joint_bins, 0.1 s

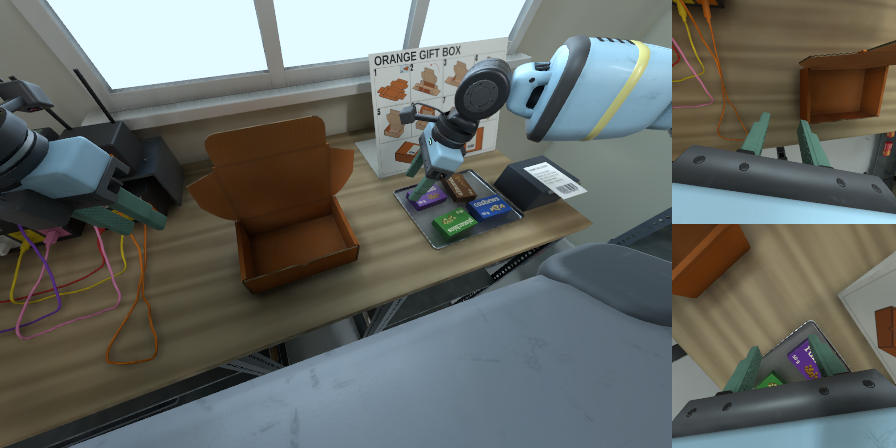R joints 141 64 -117 110 102 -68 -25, 494 -309 95, 12 20 -97, 92 -39 3, 66. L joints 122 49 -72 119 99 -94 59, 447 176 203, 14 -18 -97, -24 -96 14, 40. Torso joints 401. Base. Head -18 53. Camera 187 -23 447, 57 -19 -80, -31 -95 0

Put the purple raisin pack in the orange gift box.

127 129 127 117 133 120 94 153 128 128 128 128 128 128 128 92 128 128 128 128 128 128
